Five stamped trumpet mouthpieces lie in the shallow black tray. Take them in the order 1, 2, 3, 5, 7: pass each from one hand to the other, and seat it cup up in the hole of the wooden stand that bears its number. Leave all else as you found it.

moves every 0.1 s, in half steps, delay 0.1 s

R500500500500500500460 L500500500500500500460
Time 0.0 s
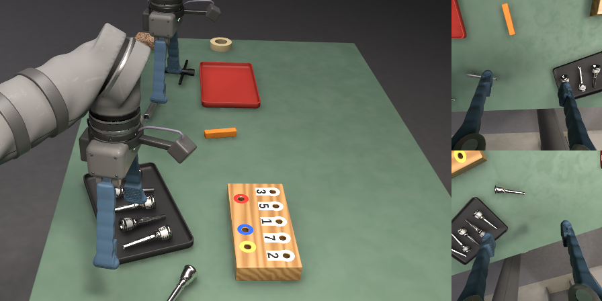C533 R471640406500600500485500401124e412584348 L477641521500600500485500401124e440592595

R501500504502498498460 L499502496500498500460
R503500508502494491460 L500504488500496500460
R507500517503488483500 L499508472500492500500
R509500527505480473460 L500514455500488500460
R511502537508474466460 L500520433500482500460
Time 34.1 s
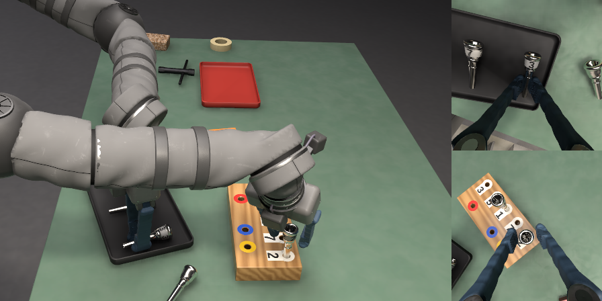C533 R537658430522586545589500455036e440592391 L472676439500600500543500410010e454610520

R480450504496504509500 L510440508500504488500
R465450519491508516500 L515444516501504482500
R448458536484512525500e506452497 L521452525502506475500
R436462550479516532500 L526462530502508467500
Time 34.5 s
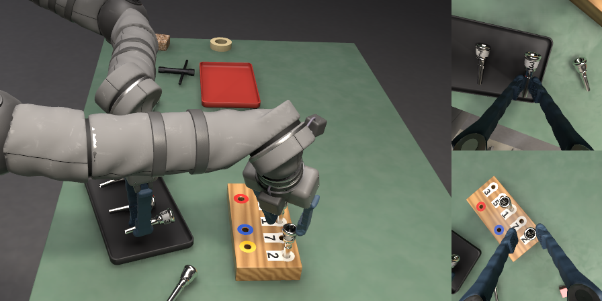C533 R534651430520588542588503453036e439588387 L474667440506600500541497409010e456605523

R427464558477518539500 L530464533501512459500
R424464561475518541500 L533466537500512455500
R424462561475518541500 L533464539500514453500
R424462561475518541500 L533462539502514453500
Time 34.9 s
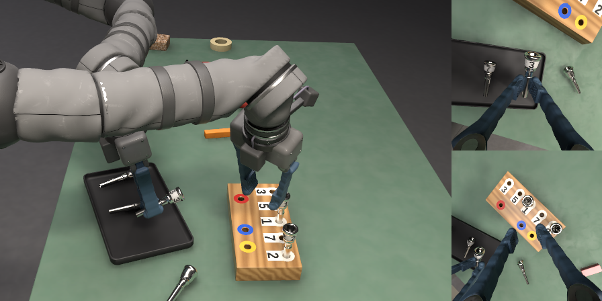C533 R523645439505595530582513444036e441579390 L478661445527596499534489407010e458602530

R422462563475518541500 L533464537502512455500e500500545
R422464563475520541500 L533466535502512457500
R422468563475518539500 L528470531501510461500
R425478558476518537500e510498588 L523474526500508465500
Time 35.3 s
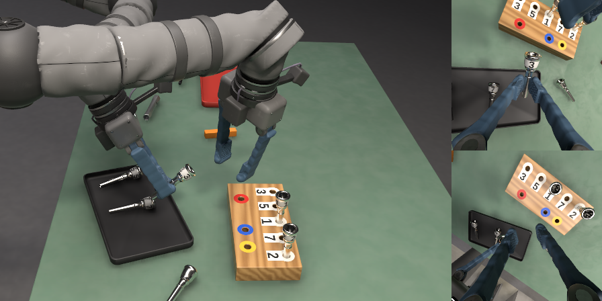C533 R510638450486598517571522433036e444572402 L484655452551586496523482404010e459602537

R436488548481514532500e505514572 L518480519499506474500
R454500535488510523500e503522550 L513486514501504482500
R471504520492504514500 L508490509
L503494506501502494500
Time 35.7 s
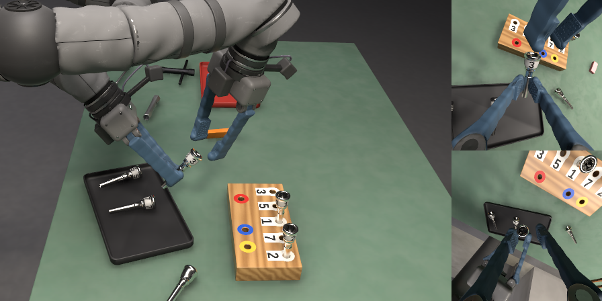C533 R499636458469595508560526424036e445573414 L488651455565576493516478404010e458602542

hold
R498502500 L500500500
hold
hold
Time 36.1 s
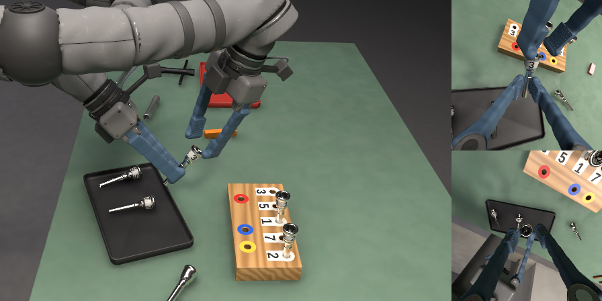C533 R497636459467594507559526424036e445574416 L488650456567574493514478404010e458602543

R496506501 L500500500
R494514501
R488524502
R488532502
R489532504
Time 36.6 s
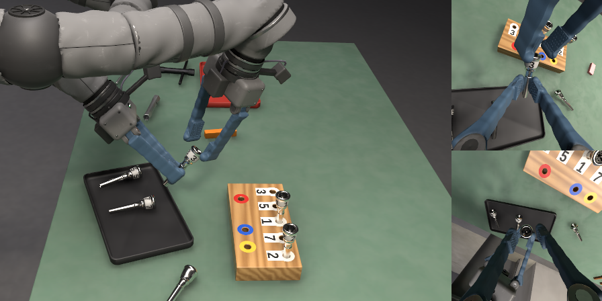C533 R497638459467594506559526424036e445575414 L488651456567574493514478404010e458602543

R490526502
hold
R496508501
hold
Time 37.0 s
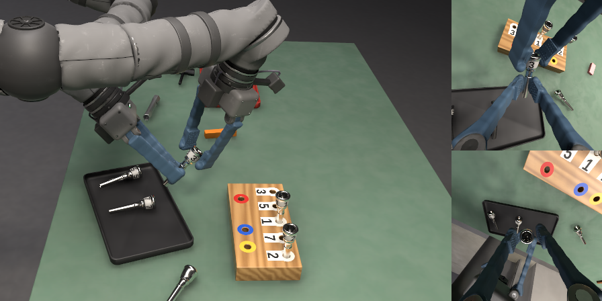C533 R495643460467594507559526424036e445577412 L488651456567574493514478404010e458602543

R500502500500500500465
R500500500
hold
hold
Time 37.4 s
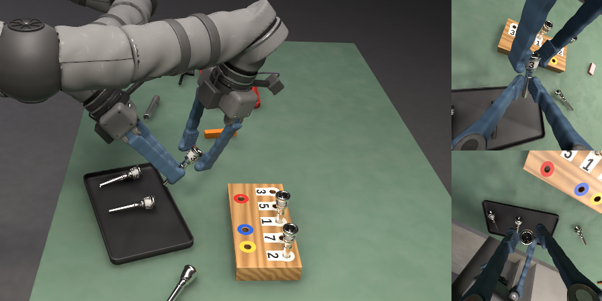C533 R495643460467594507559526424036e445578412 L488651456567574493514478404010e458602543

hold
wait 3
L500500500500500500510
L500500500500500500508
hold
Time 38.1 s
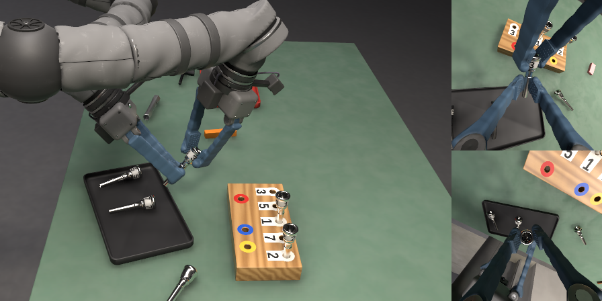C533 R495643460467594507559526424021e445578412 L488651456567574493514478404010e458602543

hold
hold
hold
L496496501
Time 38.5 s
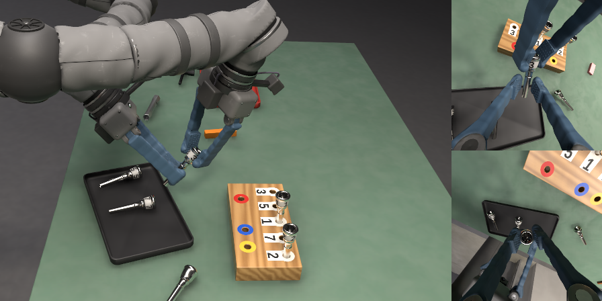C533 R495643460467594507559526424021e445578412 L488651456567574493514478404018e458602543

L490490502
R509500502503498495500 L479484506499498504500
R520500507506496491500 L468482512499496508500
R537502514511492482500 L457490520499494516500
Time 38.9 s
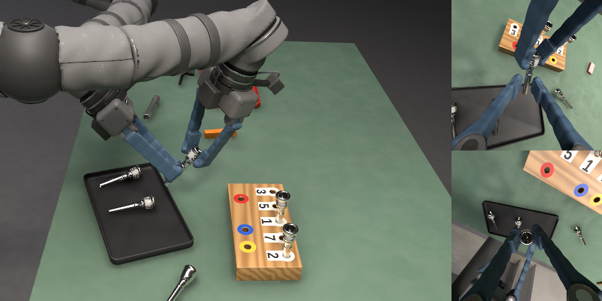C533 R495643460468594507560526424021e445578412 L486649457566575493515478404018e458602543

R557504520517488472500 L450504529500490524500
R570504526522484465500 L444520541498488533500
R578504528523482461500 L440530548499484539500
R581504530525480459500 L434536553498482545500
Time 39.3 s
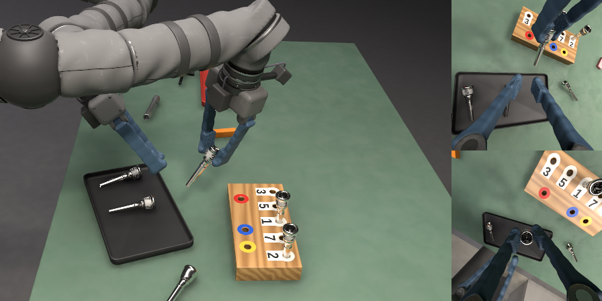C533 R504644463481597515569524431021e445579411 L477650462555583495523480405018e459600545

R581504530525480459500 L433538555498482547500
R583504530525480459500 L431538555499482549500
R581504530525482459500 L429538556499482549500
R581504530525482459500 L433538555498482547500
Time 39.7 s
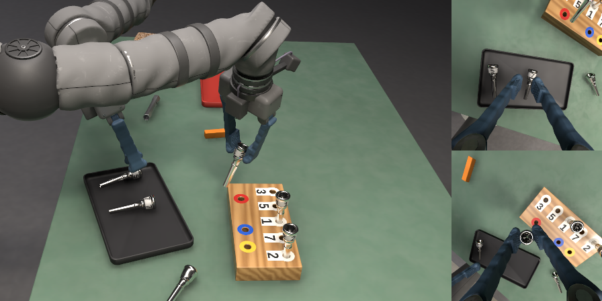C533 R518645468501596527581516443021e445583410 L466656471532595499537487408018e458599553

R579508530525482459500 L436540550498484543500e479520553
R570514526522484463500 L445542545499486539500e478528547
R557522522517486470500 L455544535499488531500
R539524515513492479500 L468542524500492522500
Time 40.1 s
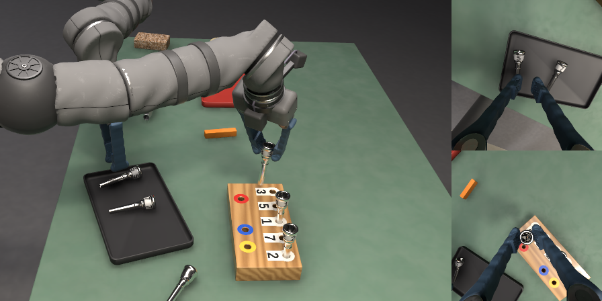C533 R530646473517590540588504453021e444588409 L456663479508600500547496412018e455602562

R522524508 L480534514
R511518502 L491522508499498506500
R502510502502500498500
hold
